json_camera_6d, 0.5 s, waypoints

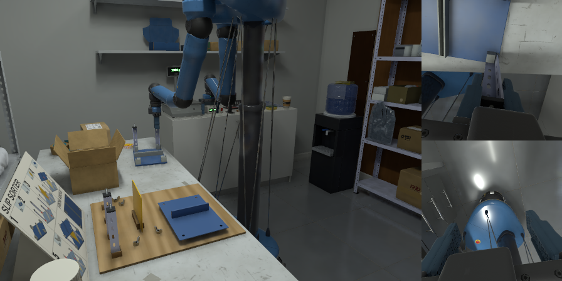R -4 -199 2048, 0 96 28, 94 -10 32, 94. L -325 -85 1777, -1 96 28, -27 -27 92, 28. Base. Camera 573, 0 -96 -28
{"right": {"position": [-0.004, -0.199, 2.048], "rotation": [-0.333, -0.266, 0.905, 0.943, -0.096, 0.319], "gripper": 0.094}, "left": {"position": [-0.325, -0.085, 1.777], "rotation": [-0.962, 0.068, -0.263, -0.271, -0.272, 0.923], "gripper": 0.028}, "base": [0.000, 0.000, 0.000]}

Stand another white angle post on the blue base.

{"right": {"position": [-0.004, -0.199, 2.048], "rotation": [-0.333, -0.266, 0.905, 0.943, -0.096, 0.319], "gripper": 0.094}, "left": {"position": [-0.325, -0.065, 1.783], "rotation": [-0.962, 0.068, -0.263, -0.271, -0.273, 0.923], "gripper": 0.000}, "base": [0.000, 0.000, 0.000]}
